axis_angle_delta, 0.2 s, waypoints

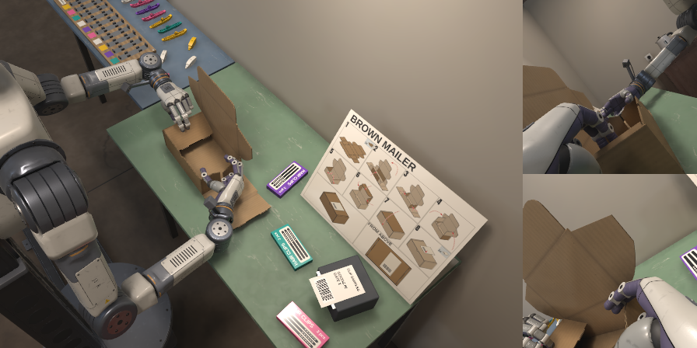R 478 -92 857, 15 98 -14, 99 -13 10, 63, tips 25 9 125, 24 85 125, 11 87 125, -10 40 65, -21 39 59. L 496 111 845, -6 -64 -76, 8 76 -65, 36, tips 15 -21 124, 24 -73 125, 6 -72 125, -10 -40 66, -21 -39 60. Base. Camera 59 -784 1927, 38 45 -81, 76 -65 0

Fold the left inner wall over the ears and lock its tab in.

right position: 0.1 0.0 -1.2; rotation: 0.06 0.99 -0.08 1.0; gripper: 6.2; thumb: -1.0 0.0 0.0; index: 0.0 0.0 0.0; middle: -0.4 -0.1 0.0; ring: 0.0 0.0 0.0; little: 0.0 0.0 0.0
left position: 0.2 -0.4 -0.5; rotation: 0.95 -0.28 0.13 9.8; gripper: 3.4; thumb: 0.0 0.0 0.0; index: 0.0 0.2 0.0; middle: 0.0 0.3 0.0; ring: 0.0 0.0 0.0; little: 0.0 0.0 0.0
base: 0.0 0.0 0.0
